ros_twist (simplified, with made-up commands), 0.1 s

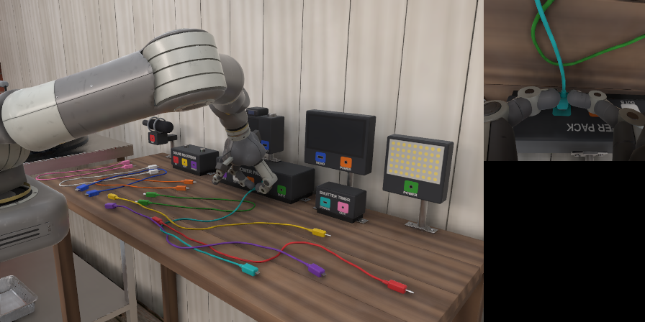R 669 -79 36, 39 3 -92, -2 100 3, 8, tips 0 -18 158, 30 125 156, 0 14 161, -30 121 160. Base. Camera -116 -783 392, 70 67 -25, 69 -72 0

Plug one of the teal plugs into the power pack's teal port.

twist: {linear: {x: 0.019, y: 0.005, z: 0.005}, angular: {x: 0.00, y: 0.00, z: 0.00}}
gripper: {position: 0.000}
thumb: {thumb_x: 0.000, thumb_y: 0.000, thumb_z: 0.000}
index: {index_x: 0.000, index_y: 0.000, index_z: 0.000}
middle: {middle_x: 0.000, middle_y: 0.000, middle_z: 0.000}
ring: {ring_x: 0.000, ring_y: 0.000, ring_z: 0.000}
cmd_vel: {linear: {x: 0.000, y: 0.000}, angular: {z: 0.00}}
